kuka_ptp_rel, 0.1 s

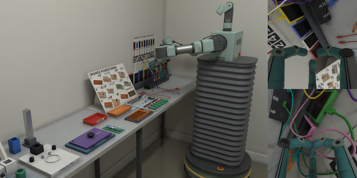R joints 65 16 -28 53 63 -106 45, 736 -255 177, 40 1 -92, 92 1 40, 1, tips 0 -9 129, 6 4 131, -7 6 132. L joints 80 37 -89 120 67 -103 118, 577 141 218, 71 1 -71, -71 -1 -71, 27, tips 0 21 133, 19 -11 132, -19 -11 133. Torso joints 385. Base. Camera -487 2041 679, 53 -80 -29, -84 -55 0

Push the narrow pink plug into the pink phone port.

R: PTP_REL {A1 0.17, A2 0.00, A3 0.07, A4 0.10, A5 0.17, A6 -0.38, A7 0.18}
R: GRIP(0.6)
L: GRIP(26.8)
